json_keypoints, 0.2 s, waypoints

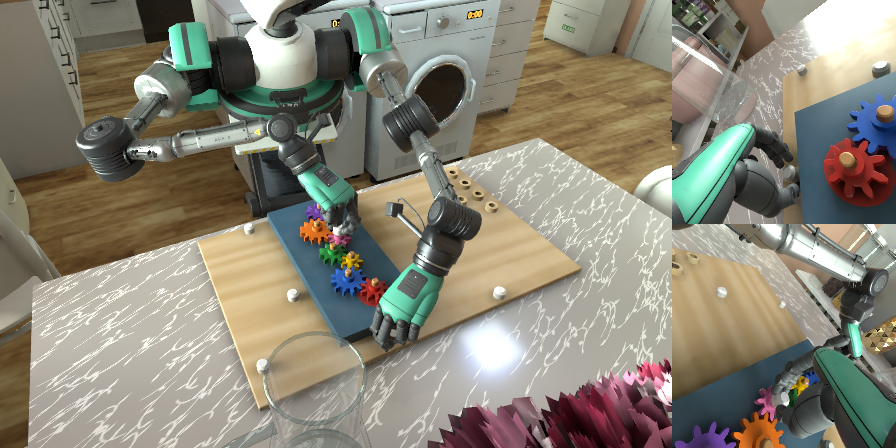R 501 24 854, 3 4 -100, 76 64 4, 10, tips 8 33 123, 25 54 124, 11 63 126, -10 43 56, -22 42 51. L 738 54 803, 0 1 -100, -51 86 1, 27, tips 15 -26 124, 24 -68 125, 7 -68 125, -10 -40 66, -21 -39 60. Base. Camera 1172 -166 1447, -74 20 -65, 27 96 0
{"right": {"points": [498.4, 19.4, 973.5, 490.0, 14.0, 852.9, 512.9, 33.3, 854.2], "thumb": [8.0, 33.4, 123.0], "index": [25.2, 53.6, 124.1], "middle": [10.7, 63.1, 125.6], "ring": [-9.9, 43.3, 55.7], "little": [-22.0, 42.1, 50.6]}, "left": {"points": [738.6, 53.5, 922.6, 726.2, 74.7, 802.8, 750.3, 33.9, 802.4], "thumb": [14.8, -25.9, 124.0], "index": [23.9, -68.2, 125.2], "middle": [6.5, -68.3, 125.4], "ring": [-9.7, -40.4, 65.8], "little": [-21.3, -38.9, 59.7]}, "base": [0.0, 0.0, 0.000]}

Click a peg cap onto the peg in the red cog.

{"right": {"points": [497.9, 20.0, 962.9, 493.1, 17.6, 842.6, 508.7, 30.7, 843.5], "thumb": [19.3, 63.9, 110.0], "index": [20.4, 42.4, 119.4], "middle": [5.5, 43.8, 116.4], "ring": [-10.1, 43.2, 55.4], "little": [-21.3, 41.3, 51.4]}, "left": {"points": [738.4, 53.6, 919.3, 728.3, 71.2, 799.5, 747.9, 37.8, 799.2], "thumb": [14.8, -29.8, 124.0], "index": [23.9, -63.3, 125.2], "middle": [6.5, -63.1, 125.4], "ring": [-9.7, -40.4, 65.1], "little": [-21.2, -39.0, 59.8]}, "base": [0.0, 0.1, 0.000]}
